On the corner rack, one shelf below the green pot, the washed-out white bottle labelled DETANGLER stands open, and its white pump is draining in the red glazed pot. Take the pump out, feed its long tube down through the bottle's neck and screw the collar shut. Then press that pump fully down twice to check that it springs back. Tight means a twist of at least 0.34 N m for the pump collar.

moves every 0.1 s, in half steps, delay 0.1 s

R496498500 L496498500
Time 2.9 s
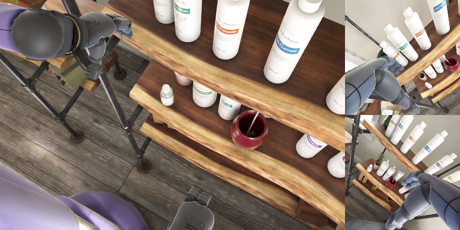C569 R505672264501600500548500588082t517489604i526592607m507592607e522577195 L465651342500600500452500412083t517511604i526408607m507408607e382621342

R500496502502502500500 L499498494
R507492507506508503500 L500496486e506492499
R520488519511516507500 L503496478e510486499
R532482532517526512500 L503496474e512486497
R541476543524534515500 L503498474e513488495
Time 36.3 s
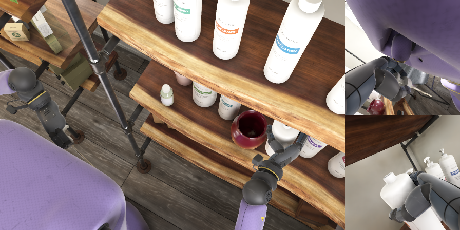C569 R570743330496527596599490506058t518505606i526579606m507579606e524753220 L414749327528593476445537575021t517476605i526439606m507439606e333759367

R459528439501494510500
R455534442497490508500
R446536445491484505500
R435538454488480503500
R424540463486476502500t499533494i500473495m500484499
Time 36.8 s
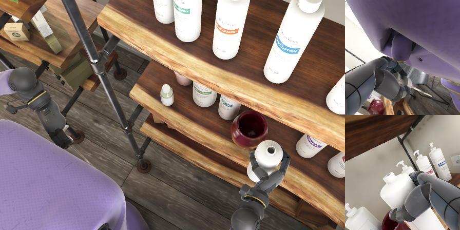C569 R557752315486530594599497516058t518505606i526579606m507579606e515751202 L414750327528593475445537575021t517476605i526439606m507439606e333759368

R415544474488476501500e483464458
R408544481488478501500e484476470
R405544488490480501500e481494478
R404542492492480501500
R402544494492482499500
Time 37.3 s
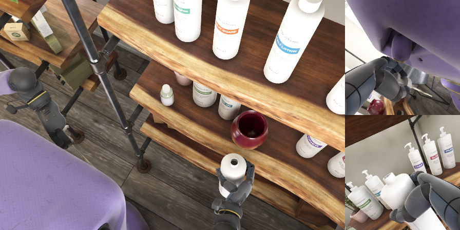C569 R534765309467539586593500535058t516504606i526578606m507578606e509744191 L414750327528593475445537575021t517476605i526439606m507439606e333759368

R402544496492482499500
R403544498494482501500
R405544501494482501500
R403544500494480499500
R403546500494480499500
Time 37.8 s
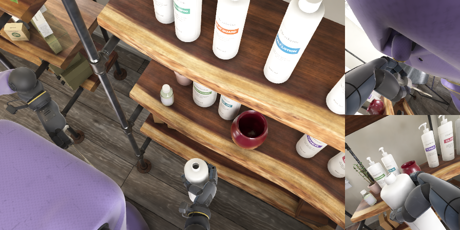C569 R507778308454545577586503550058t516504606i526578606m507578606e502750189 L414750327528593476445537575021t517476605i526439606m507439606e333759368

R405548501494480501500
R405548501494478501500e498522516
R405550501492476501500
R407550501492476499500
R409552501494474499500
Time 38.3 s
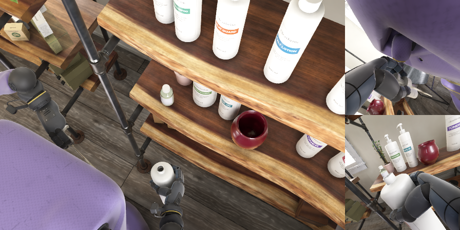C569 R481792308439549563574507566058t516504606i526578606m507578606e498757191 L414750327528593476445537575021t517476605i526439606m507439606e333759368

R409552501494472501500
R413552502492472501500t501534495
R419550502494472499500
R427546501494474499500
R436542500494474499500
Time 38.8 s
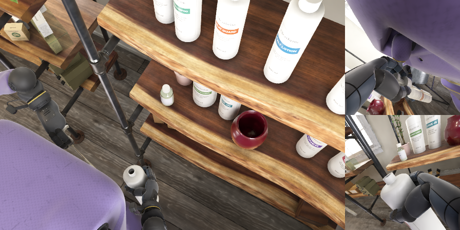C569 R457806308426552543556511582058t516504606i526578606m507578606e499765200 L414750327528593476445537575021t517476605i526439606m507439606e333759368

R441540501494476499500
R446540499494476499500
R446538499494474499500
R448538500494474499500
R452534500496476500500
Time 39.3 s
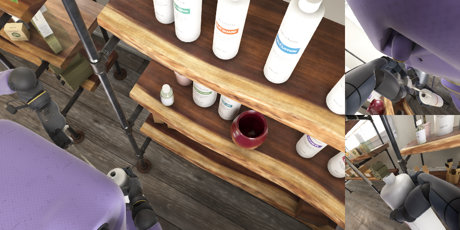C569 R442818308419554522535516592058t516504606i526578606m507578606e503771212 L414750327528593476445537575021t517476605i526439606m507439606e333759368

R458530499496480500500
R470520500496486500500e513508544
R482512500498492500500
R492504499500496500500
hold
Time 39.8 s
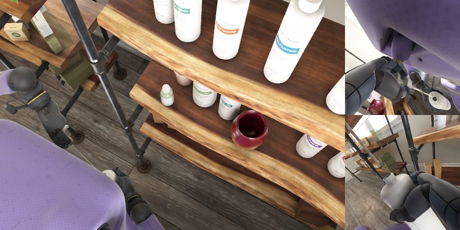C569 R433824308416554509523519596058t516504606i526578606m507578606e506774223 L414750327528593476445537575021t517476605i526439606m507439606e333759367

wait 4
R500498500
hold
hold
Rt502534494m500485499
hold
hold
Re491506495
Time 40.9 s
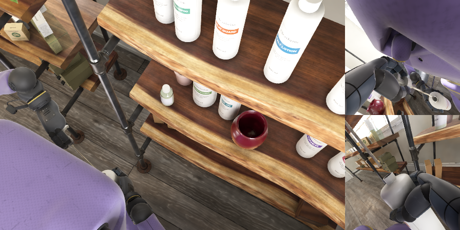C569 R433825308416554509522519596058t517504606i526578606m507578606e506774224 L414750327528593475445537575021t517476605i526439606m507439606e333759367

Re478510483
Re466512478
Re463514475
R500498500e458516477
Re453516476
